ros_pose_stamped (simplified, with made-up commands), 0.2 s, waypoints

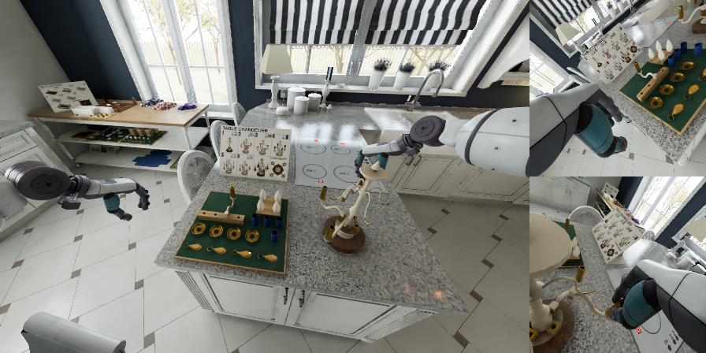R 771 -262 239, -5 2 -100, 64 77 -2, 10, tips 22 43 153, 30 72 154, 5 73 154. L 426 559 203, 0 0 -100, -96 26 0, 34, tips 21 -31 153, 30 -85 155, 6 -85 155. Base. Head 13 40. Camera 127 18 697, 75 17 -64, 22 -98 0
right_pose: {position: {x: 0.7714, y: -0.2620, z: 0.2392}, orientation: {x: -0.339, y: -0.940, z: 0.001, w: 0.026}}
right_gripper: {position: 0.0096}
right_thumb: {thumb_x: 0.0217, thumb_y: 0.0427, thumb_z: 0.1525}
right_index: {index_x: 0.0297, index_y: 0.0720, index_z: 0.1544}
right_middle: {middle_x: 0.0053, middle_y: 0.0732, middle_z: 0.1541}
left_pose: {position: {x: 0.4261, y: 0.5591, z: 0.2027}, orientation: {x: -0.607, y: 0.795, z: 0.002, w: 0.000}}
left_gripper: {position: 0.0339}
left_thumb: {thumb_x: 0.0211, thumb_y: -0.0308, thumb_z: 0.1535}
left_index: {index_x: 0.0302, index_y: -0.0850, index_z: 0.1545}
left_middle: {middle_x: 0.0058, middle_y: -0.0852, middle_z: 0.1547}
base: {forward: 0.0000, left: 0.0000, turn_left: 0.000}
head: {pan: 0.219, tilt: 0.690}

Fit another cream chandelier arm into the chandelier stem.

right_pose: {position: {x: 0.7527, y: -0.3076, z: 0.2261}, orientation: {x: -0.348, y: -0.937, z: -0.008, w: 0.021}}
right_gripper: {position: 0.0000}
right_thumb: {thumb_x: 0.0236, thumb_y: 0.0608, thumb_z: 0.1465}
right_index: {index_x: 0.0291, index_y: 0.0594, index_z: 0.1496}
right_middle: {middle_x: 0.0059, middle_y: 0.0662, middle_z: 0.1512}
left_pose: {position: {x: 0.4266, y: 0.5594, z: 0.2020}, orientation: {x: -0.607, y: 0.795, z: 0.003, w: 0.000}}
left_gripper: {position: 0.0344}
left_thumb: {thumb_x: 0.0212, thumb_y: -0.0308, thumb_z: 0.1535}
left_index: {index_x: 0.0301, index_y: -0.0845, index_z: 0.1546}
left_middle: {middle_x: 0.0059, middle_y: -0.0857, middle_z: 0.1547}
base: {forward: 0.0000, left: 0.0002, turn_left: 0.000}
head: {pan: 0.217, tilt: 0.690}
